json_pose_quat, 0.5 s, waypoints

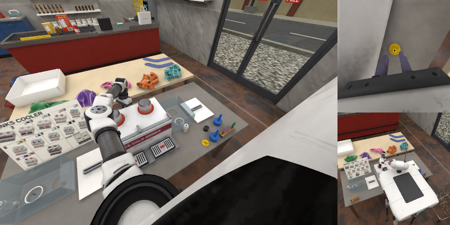R 903 -50 113, -9 18 -98, 86 50 1, 30. Base. Camera 238 -40 742, 58 -34 -74, -51 -86 0
{"arm": {"position": [0.903, -0.050, 0.113], "rotation": [0.087, -0.495, -0.863, -0.058], "gripper": 0.030}, "base": [0.000, 0.000, 0.000]}

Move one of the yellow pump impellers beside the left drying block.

{"arm": {"position": [0.903, -0.049, 0.032], "rotation": [0.085, -0.496, -0.862, -0.058]}}
